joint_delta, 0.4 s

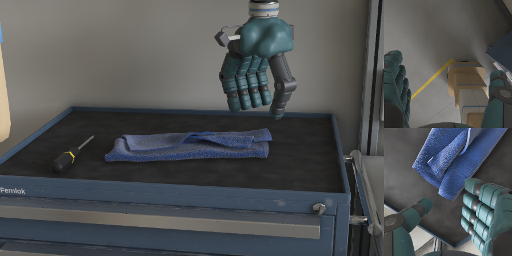R joints -21 84 68 93 -69 -28, 247 -781 89, 0 -1 -100, 100 -4 0, 58, tips 0 -44 180, 43 41 184, 14 41 184, -14 41 184, -43 41 184. L joints 49 13 57 15 -104 97, 652 241 98, 0 0 -100, 0 -100 0, 156, tips 0 97 180, 43 -93 183, 14 -93 183, -14 -93 183, -43 -93 183. Torso joints 728. Camera -586 -41 407, 79 -53 -32, -56 -82 -3

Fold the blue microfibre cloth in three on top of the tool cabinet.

R531474475468484677499t500500500i500499500m500499500r500499500l500499500
